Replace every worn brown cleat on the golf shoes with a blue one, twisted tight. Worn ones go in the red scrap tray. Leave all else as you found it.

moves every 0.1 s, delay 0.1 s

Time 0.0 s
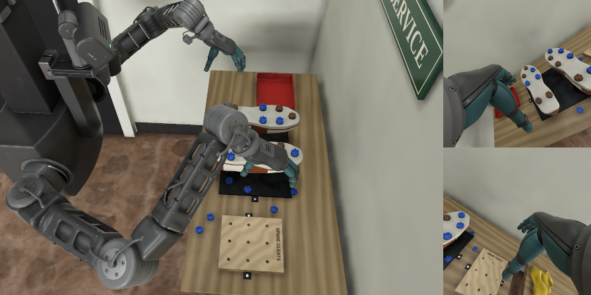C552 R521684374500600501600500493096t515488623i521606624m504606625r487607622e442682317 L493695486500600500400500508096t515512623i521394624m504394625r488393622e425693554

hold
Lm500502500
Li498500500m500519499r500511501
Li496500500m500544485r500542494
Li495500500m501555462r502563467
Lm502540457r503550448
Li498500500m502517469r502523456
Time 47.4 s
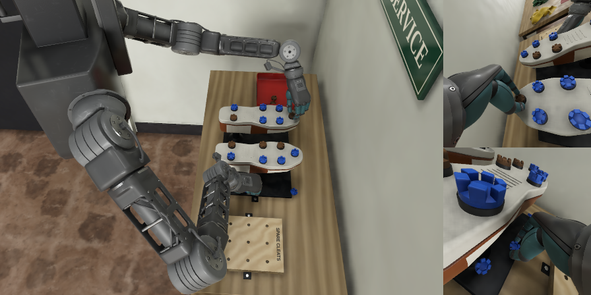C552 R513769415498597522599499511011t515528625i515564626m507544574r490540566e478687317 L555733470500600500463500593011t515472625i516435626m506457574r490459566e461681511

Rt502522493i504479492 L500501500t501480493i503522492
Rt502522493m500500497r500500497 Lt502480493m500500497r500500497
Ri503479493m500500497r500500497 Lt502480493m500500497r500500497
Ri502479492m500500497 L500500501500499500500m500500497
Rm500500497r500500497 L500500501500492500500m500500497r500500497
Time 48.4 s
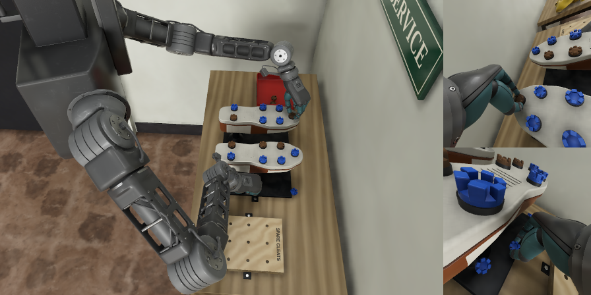C552 R513769415498597522599499511009t515529624i515563625m507544565r490541557e478687318 L555733470500600500432500573009t511471624i515437625m506456565r490458557e455686516

R500495499m500501498r500501499 L501500502501466500500t508479494m500499498r500499498
R500490498 L501500503501460500500
R501483497e504490493 L500500503501454500500t510479493i503519493m500499499r500499499
R500479496r500501499e504487492 L500500502501449500500
R500471494 L500501501501445500500t504479493
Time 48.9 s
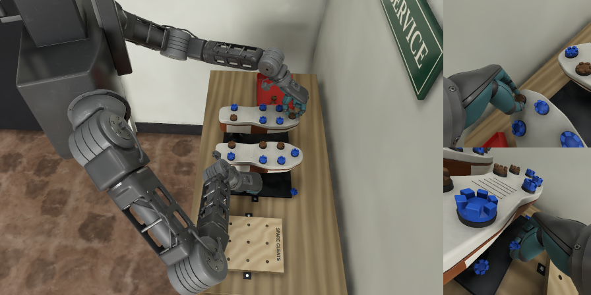C552 R513763414499597522599499511010t515529624i515563625m507545563r490542556e479683315 L555732470500600500401500511010t518471624i515437625m506455563r490457555e450693515

R500462491 L500501500500442500500
R502454490 L500501499500444500500t498480494
R503449490 L500500500501449500500
R505447495e504474487 L499500500502460500500
R509447500 L499499500501471500500
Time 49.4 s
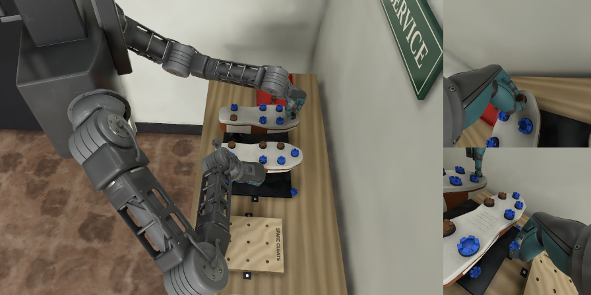C552 R514741409499597522599499510010t515529624i515563625m507545563r490543555e479672307 L555732470500600500429500430010t518471624i515437625m506455563r490457555e456694496

R516451511 L500496500501484500500
R521458521 L500491500500493500500
R526467532500498500500 L500485506500500500500
R529476539500495500500 L500479513500503500500
R530485542500489500500e527501533 L499482528500506501500
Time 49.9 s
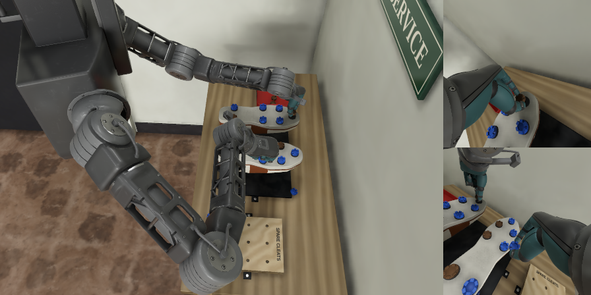C552 R526721421498597522599499513010t515529624i515563625m507545563r490543555e489670315 L555727473501600500438500421010t518471624i515437625m506455563r490457555e458692495

R530492542500481501500 L497489543500508501500t499480493i504520493
R529496541500474500500 L495501557500511500500e481505544
R527499540500471500500 L495511561500513500500e476505546
R525501539500469500500 L495520563500514500500e474504543
R525502538500468501500 L495526560500515500500e473504538
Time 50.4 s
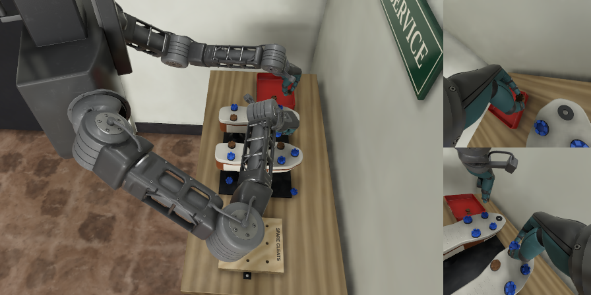C552 R539719441488598519585500553010t515529624i515563625m507545563r490543555e500667330 L553728499500600500424500434010t515471624i517436625m506455563r490457555e449694514

R525503537500467501500 L496530558500515500500e474501534
R524504538500468500500 L496534556500515500500
R525504539501468500500 L496538555499515499500
R526504540501469500500 L496541552499514499500
R524504537501473500500 L496539545500511500500t504480493i501521492
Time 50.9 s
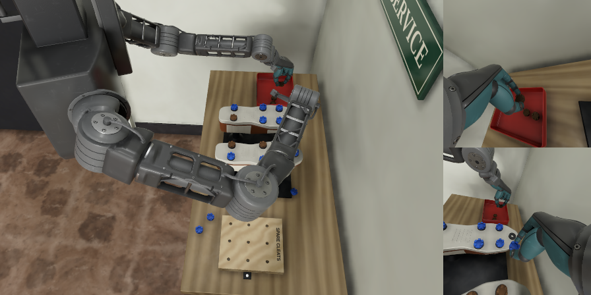C552 R552720460479597510544500590010t515529624i515563625m507545563r490543555e508666355 L551746527500600500410500456010t514470624i518436625m506455563r490457555e438694528

R521505532500479500500 L497535536500508500500
R517506522500485500500 L498527524500506499500
R512507515500490500500 L498520514
R507506508500495499500 L499511506500502500500
R504503503500498499500 L500506502
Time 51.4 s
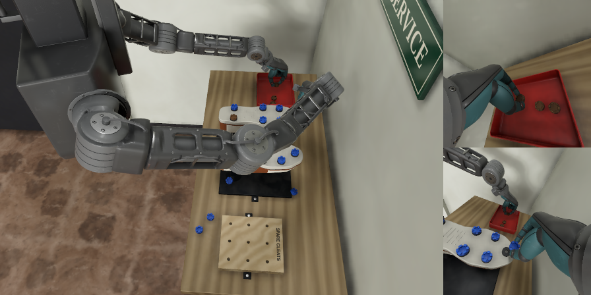C552 R559723472477597505521500598010t515529624i515563625m507545563r490543555e506665381 L550759539500600500406500465010t517471624i515437625m506455563r490457555e437694529

R502501500
hold
Rt503522493
hold
hold
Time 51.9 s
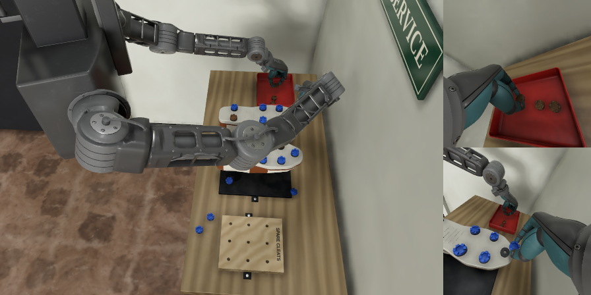C552 R559723472478597505520500598010t516529624i515563625m507545563r490543555e506665381 L550759539500600500406500465010t517471624i515437625m506455563r490457555e438694529

R497507500 L500506500t500480494
R494514501500500501500 L500512500
R491519501 L499518499
R492519501501500501500 L499518500
R495517501 L500516500
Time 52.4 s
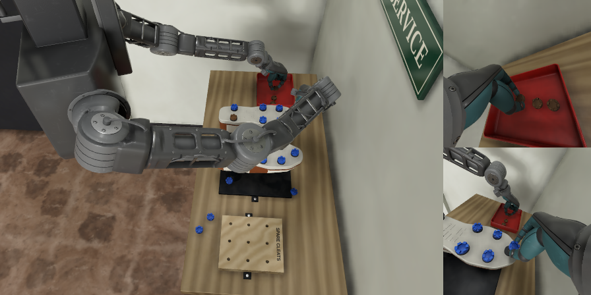C552 R557729472477597505520500598010t516529624i515563625m507545563r490543555e505669381 L550765539500600500406500465010t516471624i515437625m506455563r490457555e439694526

R498514500 L500513500
R499509501 L501508500
R500506501 L500505500t500485495i503516495
R500504500 Lt500495499i501505499
R500503500500503500500 Lt500501500i500499500
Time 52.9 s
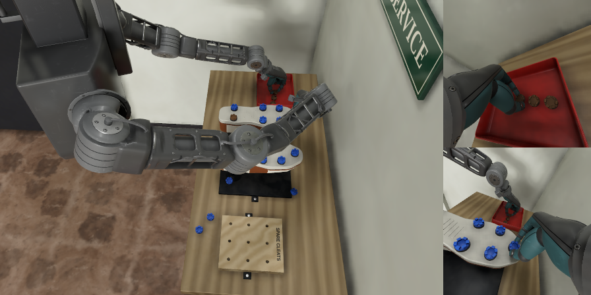C552 R556734472477597505520499598010t516529625i515562625m507545563r490543555e504671382 L550769539500600500406500465011t516471624i516436625m506455563r490457555e440695525

R500503499499515500500 Lt500503500i500497500
R499503498499527500500t500522492i503481493e506501465 L500500500t500505500i500495500
R498503497499534500500e505501462 Lt500505500i500495500m500501505r500502504
R498503498500536500500e500507470 L500499500t499503500m500502507r500501505
R498503498501536500500e493519480 Lm500502508r500500506
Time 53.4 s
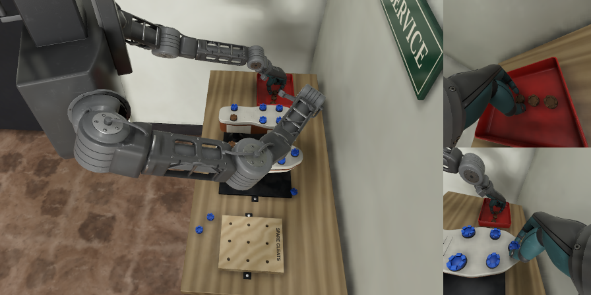C552 R556734472481597514559500581010t516528624i515562625m507545563r490543555e506672369 L550769539500600500406500465019t516477624i515430625m506457567r490458559e440695525

R498502498500537500500e488525489 L499498501t499502500i500498500m500500506r500501506
R498502498500540500500 L500497501m500500502
R499502499500542499500 L500495500m500499502r500501503
R498502499500545499500 L500493499m500499502
R498502499500553499500 L500488500r500500501
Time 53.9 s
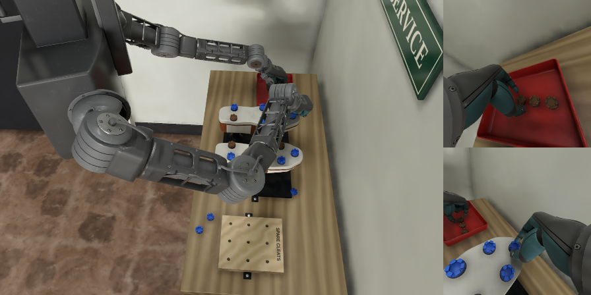C552 R555734472494597523596500526010t514529624i515562625m507545563r490543555e500682369 L550767538500600500406500465022t515479624i515428625m506457573r490459565e440695525

R498502500500557500500e486511543 L500482501m500500501
R498502500500553499500 L500479501
R498502500499545499500t507522493 L500481501
R498502500499538500500e491492543 L500486500
R498503500499533500500t511522493e496483539 L500491500
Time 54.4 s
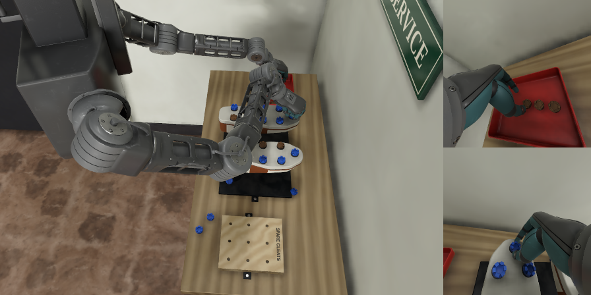C552 R555734472513597521585500447009t509529623i515562625m507545563r490543555e494684390 L550758539500600500406500465022t515479624i515428625m506457574r490459566e438694528

R498503500499528500500e498479534 L500496499
R498502500499522500500e497481529
R499502499500514500500t514522494
hold
Rt516522493
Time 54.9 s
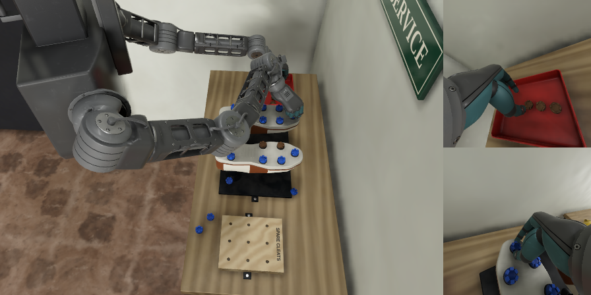C552 R555734472519597516565500424008t507530623i515562625m507545563r490543555e493677400 L550757539500600500406500465022t515479624i515428625m506457574r490459566e437693529

R499502499
Rt517522493
hold
Rt512514496i502487496
Rt502503499i500497499e502496501
R499501500t500499500i500501500
Rt499497500i499503500
R499499500t500499500i499501500e503494500
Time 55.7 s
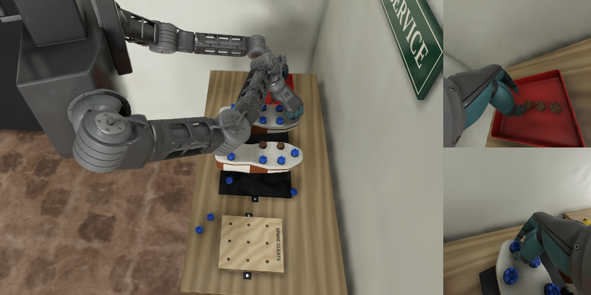C552 R555734472519597516565500424011t507528623i516565625m507545563r490543555e494676400 L550757539500600500406500465022t515479624i515428625m506457574r490459566e437693529

R500494500t500497500i500502500e506491499
R500487498500498500500t503494501i500507500m500499504r500499503e510490492
R498483494499490501500t505494501m500499507r500498506e516492477
R496481486498482501500t506496501m499498507r500498508e520495460 L499498499500501500500
R493482477498473501500i500501500m499500506e522497443 L496492493500505500500
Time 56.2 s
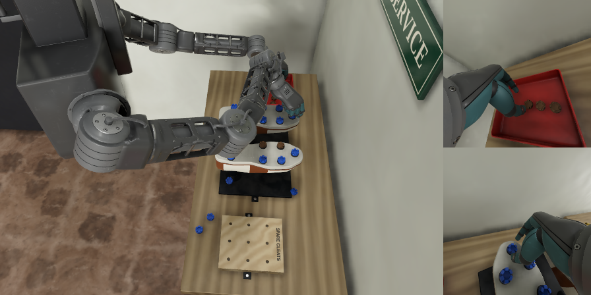C552 R554728470516597517573499432021t512522624i515572626m507543570r490541561e500672392 L550757539500600500406500466022t515479624i515428625m506457574r490459566e437694529

R489485471498466502500t503499501m499500504r500500504e519499431 L493485488500510500500
R486489469497460502500t502500500m500500502e513499426 L489481483500515500500e484496517
R485491470496457501500m500500502r500500502e508494428 L486480480500518500500
R484493472496456501500e503489432 L484478477500522500500
R484495473496455500500e499486437 L484478475499526500500
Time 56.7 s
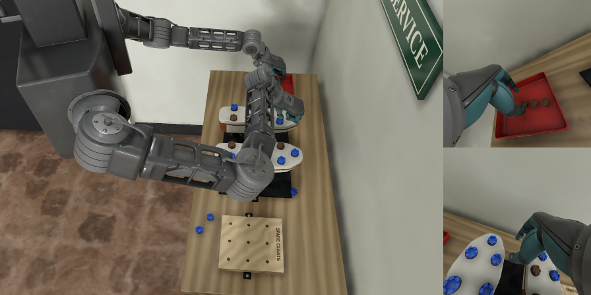C552 R547723455502599517600499493021t515522624i515573626m506543574r490541566e506669357 L544748530500600501400500491022t515479624i515428625m506457574r490459566e430692536

R484497474497455500500e495485443 L484479475499528500500
R484498476497455500500e493482449 L484480476499528500500
R484500477497455499500e492481456 L484482476500528501500
R484500477497455498500 L484483476500528501500
R483502477497456498500 L485484476499528500500
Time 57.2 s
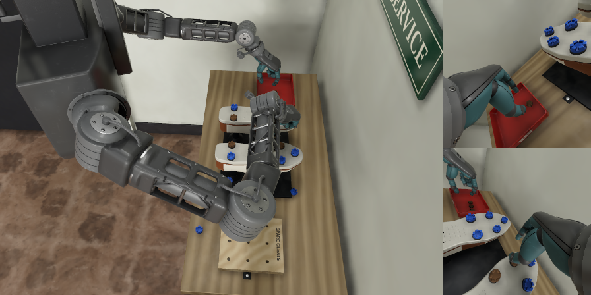C552 R538722442494599509575499566021t515522624i515573626m506543574r490541566e503661333 L536738518500600501408500539022t515479624i515428625m506457574r490459566e425687543

R483501478498457498500 L485485478499528500500
R483503480498458498500 L486486479499527501500
R484503481499460498500 L487487479500526501500
R483504480499460498500 L487488479500526500500
R481505479500459497500 L486489479500526500500
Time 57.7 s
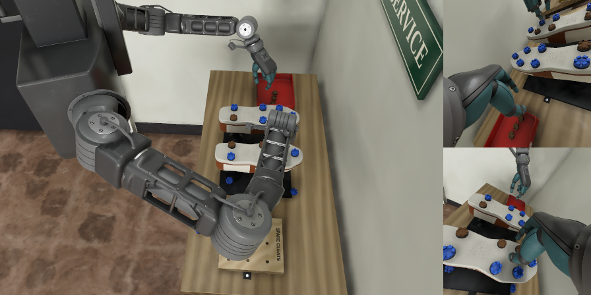C552 R530723431495600502515499599021t515522624i515573626m506543574r490541566e500656323 L529731507500600500436500576022t515479624i515428625m506457574r490459566e427685544

R479506477500458497500 L485489478499527501500
R478508476501457497500 L485489476499528501500
R475510473501456497500e497504497 L484489475500529500500
R471513471502456497500 L484489475500529500500
R467517468501464498500 L483490474500528501500
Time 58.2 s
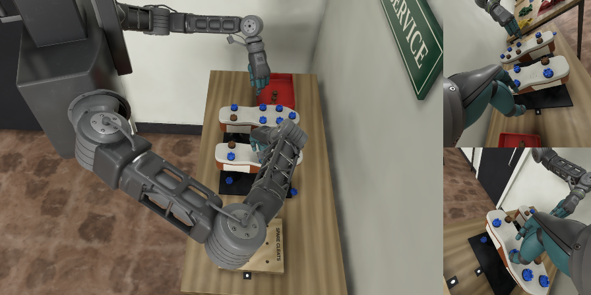C552 R518727418500600502444498583021t515522624i515573626m506543574r490541566e497659320 L521726495501600500479500598022t515479624i515428625m506457574r490459566e433684541

R462524464501477499500 L483491474500528501500
R457530462500489500500 L481492472500528501500
R455534462e474500470 L480492471500528501500
R456538466e475501474 L480493470500527500500
R457541469e477502478 L480494469500526500500
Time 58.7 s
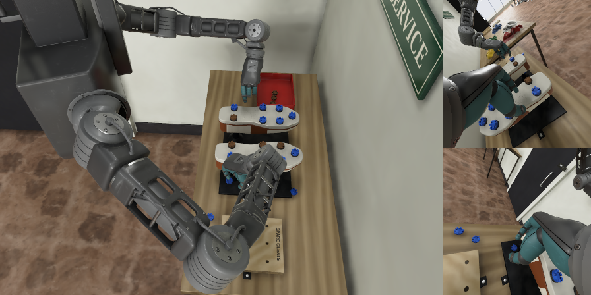C552 R497743400501600503428498569021t515522624i515573626m506543574r490541566e486660308 L511721481501600500528500596022t515479624i515428625m506457574r490459566e440683537

R461541475 L480498470500523501500
R468537480 L483499473500519501500
R478529487 L487501479500514500500
R487521493 L490503485500510500500
R493512497 L493504491500506501500
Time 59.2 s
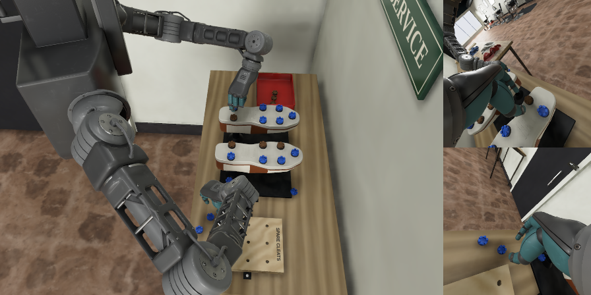C552 R482759391501600503428499569021t515522624i515573626m506543574r490541566e480663303 L503721469501600501556499583022t515479624i515428625m506457574r490459566e444685532

R498506499 L497503495
hold
hold
hold
R499506500 L499507501
R499513499 L499513502
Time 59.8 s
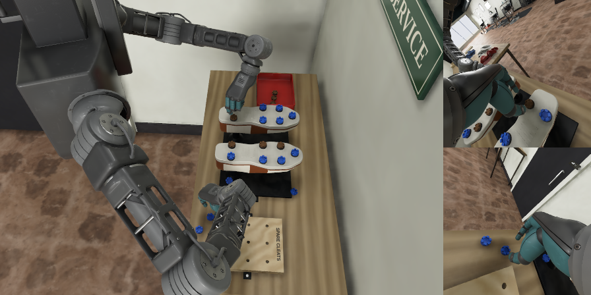C552 R482761390501600503428499569021t515522624i515573626m506543574r490541566e480664304 L502722468500600500558500582022t515479624i515428625m506457574r490459566e444686531

R499519499 L498519502
R500519499t500504500i500495500 L498520502t500495500i500505500e495502502
R500518499 L498518501
R499514500i500494500 L499514501t500495500i500505500
R500510500t500503501i500494500 L500510500t500496500i500505500
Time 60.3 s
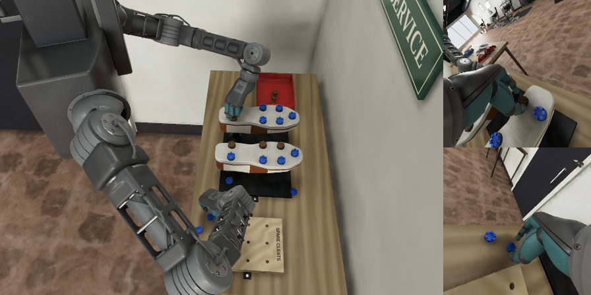C552 R482770390501600503428499569016t515525624i515569626m506543574r490541566e481668306 L502731469500600501557500582016t515475624i515432626m506457574r490459566e443687531

R500506500t500503501i500494500 L500506499t500496500i500505500
Rt500504500i500494500 Lt500501500i500506500
Rt500502499i500498499 L500501500t500496499i500504499
Rt501508498i501493498m500500499r500500499 Lt501488497i502511496m500500498r500500498
Rt501513497i502488496m500500497r500500497 Lt502479494i503518493m500500497r500500497
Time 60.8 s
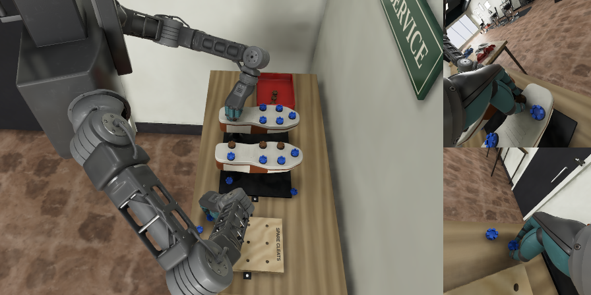C552 R481772390501600503428499569011t515527625i515563626m506543574r490541566e481669307 L501733468500600500558500582012t515473624i515436626m506457574r490459566e442688531

Rt501517495i502485495 Lt502478493i503520493m500500497
Ri502485495m500500497r500500497 Li503520493m500500497r500500497
Rt501517495i502484494m500500497r500500497 Lm500500497r500500497
Ri503483494m500500497 L500500500500496500500m500500497
Ri503482494m500500497r500500497 L500500500500487500500m500500497r500499497
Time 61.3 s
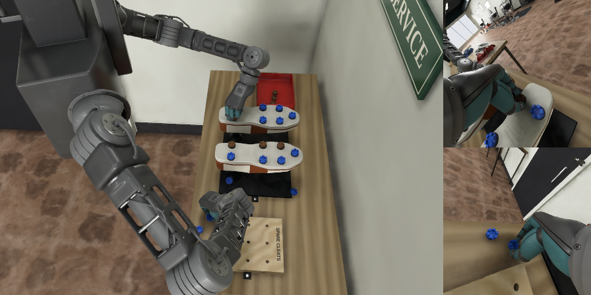C552 R482772390501600502428499569008t515529624i515562625m506544570r490541561e481669307 L502733468500600500557500582010t515471624i516437625m507456569r490459561e442688531

Rt502518495m500500497 L500500500500480499500
Rm500500497r500501497 L500500500500476499500m500500497r500499497
Rt502519494i503482493m500500497 L500500500500475500500t503483495i502517494m500500497
Ri503481493m500500497r500501498 L501500500500474500500t505482495m500500497r500499498
R501498499r500501498 L501500500500470500500t507481494i502519493m500499498
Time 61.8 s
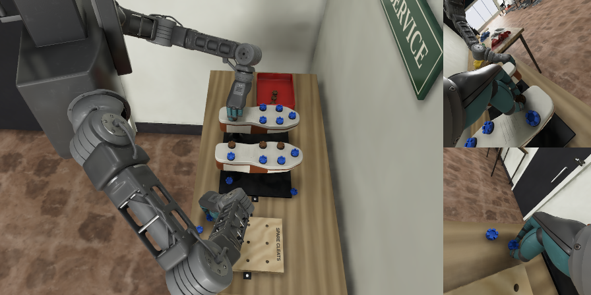C552 R481772390501600503428499569008t515529624i515562625m506544565r490542557e481669307 L501733468499600500524500597009t511471624i517437625m507456565r490458557e433690536

R501493499t502520494m500501498 L501500500500463499500t509479493r500499499
R501487500 L502500500500456499500t510479493m500499499
R500483502t502521493i504480492r500501500 L501500500500449499500
R501478504499500500500 L500500500500445500500e463517498
R502472507 L500500500500443500500e465526486
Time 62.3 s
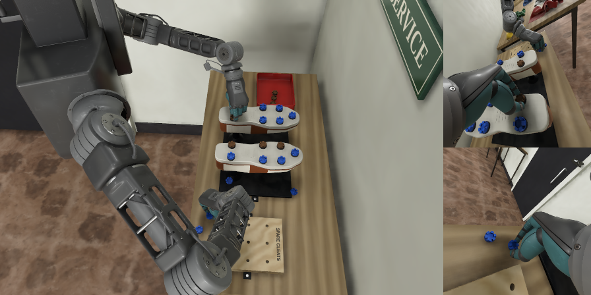C552 R482767390501600503428499569008t515529624i516561625m506545563r490543556e480666305 L502733469500600500453500588010t516471624i516437625m507455563r490457556e417694540

R503467510 L500501499500444500500t503480493
R504464514e506488500 L500501499501448499500
R506463519 L500500499501456499500
R507463522500499500500 L500499499500467500500
R507465525 L500497499500478500500
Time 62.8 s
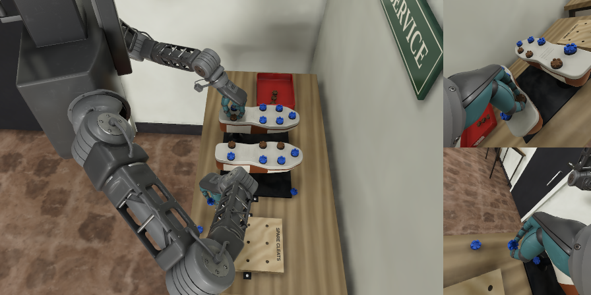C552 R484749397501600502428499569008t514530624i518561625m506545563r490543556e483661305 L502732469501600500402501522010t517471624i516437625m507455563r490457556e408706529

R507467527499499500500t504521493 L500494499501489501500
R508469529 L502489502501496501500
R508471532 L506482511500498501500t501479493
R508474534 L512480522500497500500
R509476536e522498527 L520485536500496500500t500484495i502515495
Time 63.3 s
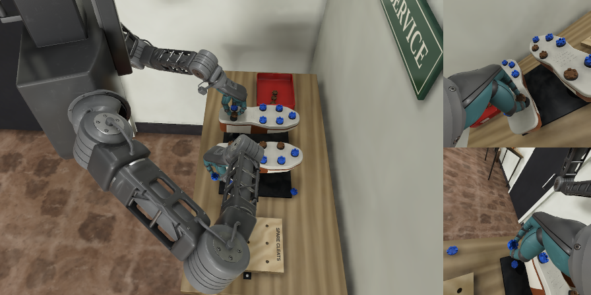C552 R487733412501600501427500568008t515530624i517561625m506545563r490543556e492661314 L504727471500600500400500506010t517471624i516437625m507455563r490457556e411706528

R510478537500499500500 L527494548500495500500t500491498i501509498
R511480538 L532502557500493500500i501508498
R510483539 L533510560500491500500
R511486540 L533516559500490500500t500489497i501511497
R511489541 L533520559500490500500t500486497i502513496
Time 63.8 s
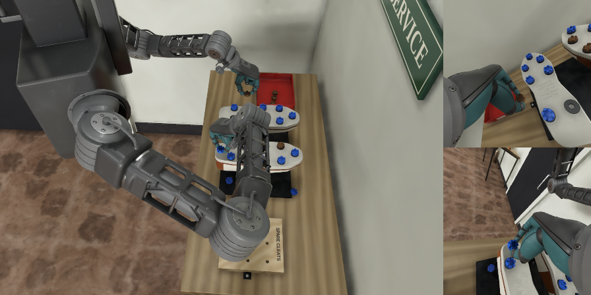C552 R492723431500600501426500567008t515530624i517561625m506545563r490543556e502661331 L518727497500600499400500494011t516472624i515436625m507455563r490457556e414701533

R511491542500499500500e516499541 L533523559501490499500t501484496i503516495
R511494542t504521493 L532527557501490499500t501482495i503518494
R511497542 L531531555500490499500t502481494i503520493
R511499542500500500500 L530534553500490500500t502480493i503521492
R511501542 L529536552500491500500
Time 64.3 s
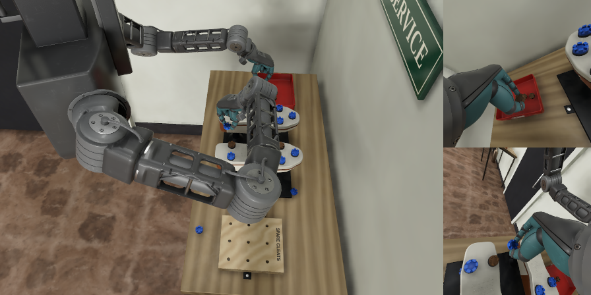C552 R498720452500600500426500567008t516529624i517561625m506545563r490543556e508662352 L534740526500600499403499477010t516471624i515436625m507455563r490457556e422699533

R510503540 L527536549501492499500
R509504534e501501536 L523534541501494499500
R506506527e500500529 L517530530501495499500
R505506520500500500500 L511522518
R504506513 L506514509
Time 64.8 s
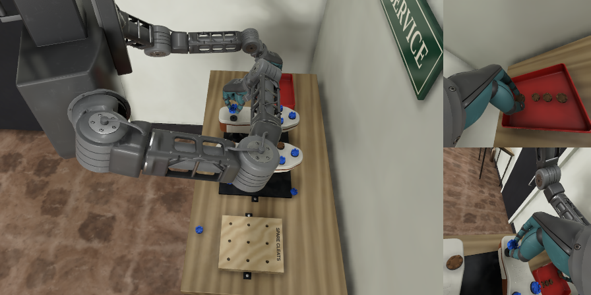C552 R502722470500600500425500567008t516529624i517561625m506545563r490543556e509663370 L546756546500600500406500466010t516471624i515437625m507455563r490457556e434696528

R502504507 L503507503
R501503502 L501504501500499500500
hold
hold
hold
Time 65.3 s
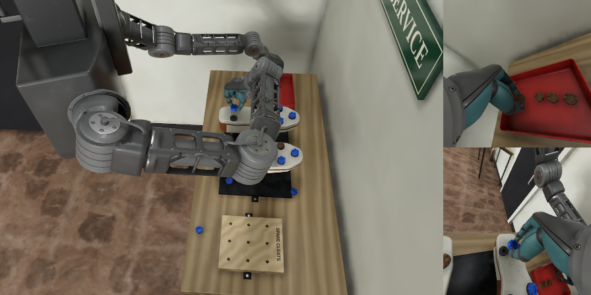C552 R503723472500600500425500567008t516529624i517561625m506545563r490543556e508664372 L547759548500600500406500465010t516471624i515437625m507455563r490457556e435696528

R500506499502500499500 L500505500
R499513498504500498500 L500511500
R499519497504500498500 L500517499
R499520497504500498500 L500518499
R500518499 L500516500
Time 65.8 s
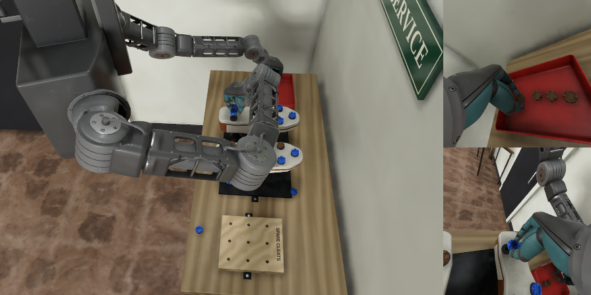C552 R503730472502600505425499567008t516529624i517561625m506545563r490543556e507668369 L547765548500600500406500465010t516471624i515437625m507455563r490457556e437696526

R500514500 L500513501
R500509500 L500509500
R500506500t504521493 L500505500t501485496i503516495
R500504500 Lt500495499i501505499
R499504499500502500500 Lt500501500i500499500
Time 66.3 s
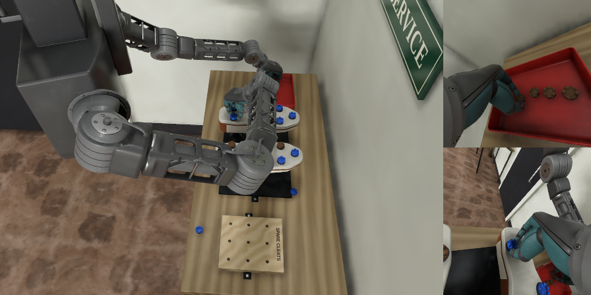C552 R503734472503600506425498567008t516530624i517561625m506545563r490543556e506670369 L547769548500600500406500465011t516471624i516436625m507455563r490457556e438696524

R499502498500515500500e502496487 L499501499t500503500i499497500
R500502497500530500500 Lt500505500i499495500
R500502497500538500500 L499500499t500505500i500494500m500501505r500502504
R499502497500540500500e499500477 Lt500503500i501496500m500501506r500501505
R499502497500540500500e491519480 L499499500t500502500i501497500m500500506r500501506
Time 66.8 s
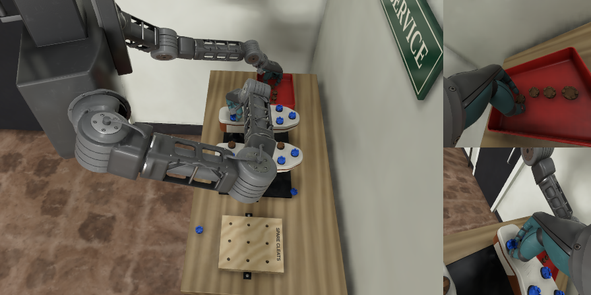C552 R504734471506600504463498593008t517530624i517561625m506545563r490543556e507668360 L547769548500600500406500465019t515477624i515429625m507456567r490458559e438696524

R499502497500542500500e481539483 L499498500t500502500m500500506r500501506
R499502497500543500500 L499496500m500500505
R498502497500545500500e479535498 L499494500m500501504r500501503
R498502498500550500500 L500489500
R498502498500556500500 L500485499r500500501
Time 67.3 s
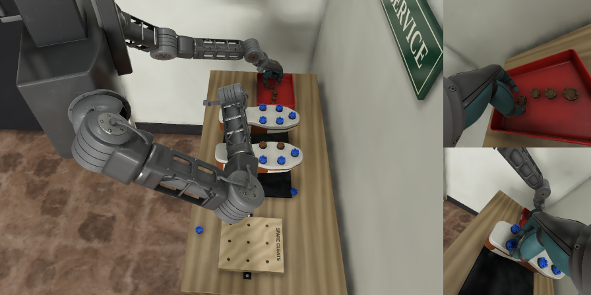C552 R503735470506600499536499593008t516530624i517561625m506545563r490543556e498685357 L547766548500600500406500465022t515479624i516428626m507457574r490460565e437696525

R498502498501555499500 L499481500
R498502499501548499500e481523531 L500480500
R496501500500540500500t508520493i501481493e487514531 L500483500
R497501500500534500500e492507530 L500489500
R497501501500529500500t512520493 L500494500
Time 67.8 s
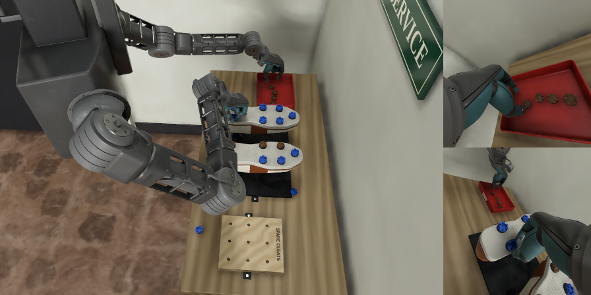C552 R503735469504600495591499541003t512533623i516558624m506545563r490543556e490695370 L548758548500600500406500465022t515479624i516428626m507457574r490460566e435696528

R496500503500525500500 L499498501
R496500504500517500500i503486495
Rt505518494i503483493
hold
hold
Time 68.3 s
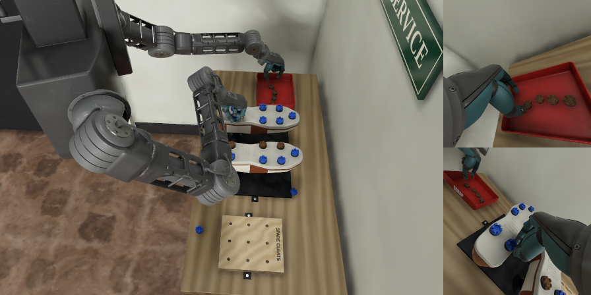C552 R503735468503600493598498518000t510535622i516557624m506545563r490543556e487697376 L547757548500600500406500465022t515479624i516428626m507457574r490460566e435696528

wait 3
L499500502
hold
L498499503
hold
L499500502
hold
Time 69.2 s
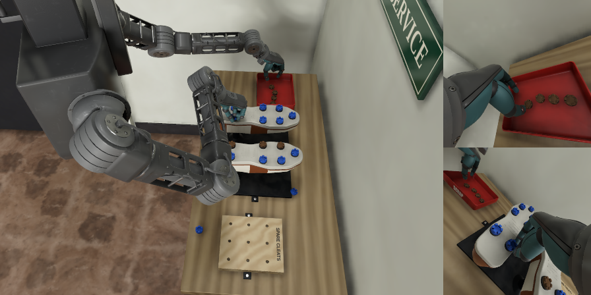C552 R503735468504600493598498518000t510536622i516557624m506545563r490543556e487697376 L547757548500600500406500465022t515479624i516428626m507457574r490460566e435696528

Rt507515495i503484494
Rt506507498i501493497m500499504r500498503
R497499504t505495501i499506500r500497507
Rt505489502i499512501m500499509r500499506
R498498504501497501500t506488502i499513501r500499506
R499498503501490501500t506490501r500499504
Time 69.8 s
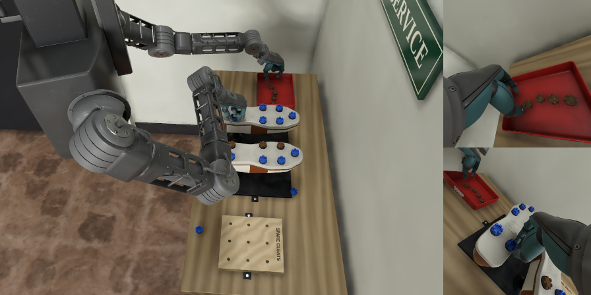C552 R502735469503600494598498519010t512529624i515565625m506543570r490541562e487697376 L547757548500600500406500465022t515479624i516428626m507457574r490460566e435696528

R500499501501479501500i500503500m500500502r500499503e511492480
R500500500502465502500t500499500i500499500m500500502 L500500499
R500500501502457503500t498502500
R500500501502458503500e516482466
R500499502502464502500
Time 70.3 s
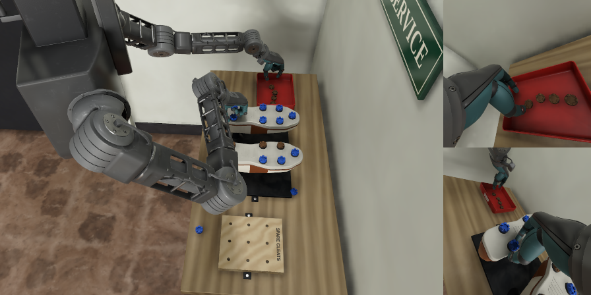C552 R502735470502600497577500564019t515523624i515570625m506543574r490540566e494691363 L547757548500600500406500465022t515479624i516428626m507457574r490460566e435696528

R500499502502473502500
R499500501502482502500t500505500i500496500
hold
R500500500t500505500i500496500
R500500500500500500500t500504500i500496500
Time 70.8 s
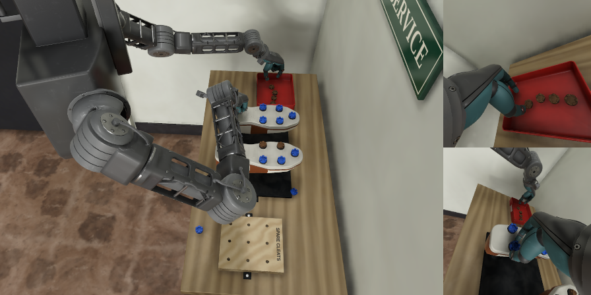C552 R501734470500600500551500586012t515527624i515567625m507543574r490540566e496687358 L547757548500600500406500465022t515479624i516428626m507457574r490460566e435696528

Rt500499500i500496500
Rt500502500i500499500
Rt501510497i501491497m500500499r500500499
Rt502519494i503484494m500500497r500500497
Rt502522493i503480493
Rm500500497r500500497
R500500501500505500500m500500497r500500497
